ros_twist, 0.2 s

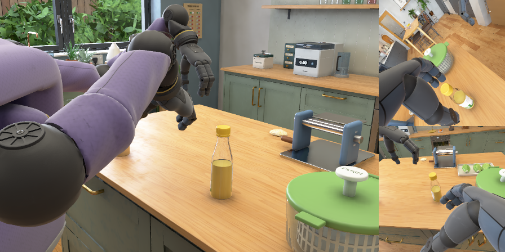R 406 144 277, -50 46 -74, 82 52 -23, 82, tips 17 -8 105, 26 89 107, 7 89 107. L 451 407 288, 0 0 -100, -72 69 -1, 57, tips 17 -4 106, 26 -76 107, 7 -76 107. Camera 530 -578 480, -9 95 -29, 100 9 1

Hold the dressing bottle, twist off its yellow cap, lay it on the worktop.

right_twist: {linear: {x: 0.005, y: 0.052, z: -0.089}, angular: {x: 0.65, y: 0.26, z: -0.01}}
right_gripper: {position: 0.082}
right_thumb: {thumb_x: 0.000, thumb_y: 0.000, thumb_z: 0.000}
right_index: {index_x: 0.000, index_y: 0.000, index_z: 0.000}
right_middle: {middle_x: 0.000, middle_y: 0.000, middle_z: 0.000}
left_twist: {linear: {x: 0.067, y: -0.024, z: -0.025}, angular: {x: -0.02, y: 0.02, z: -0.62}}
left_gripper: {position: 0.057}
left_thumb: {thumb_x: 0.000, thumb_y: 0.000, thumb_z: 0.000}
left_index: {index_x: 0.000, index_y: 0.000, index_z: 0.000}
left_middle: {middle_x: 0.000, middle_y: 0.000, middle_z: 0.000}
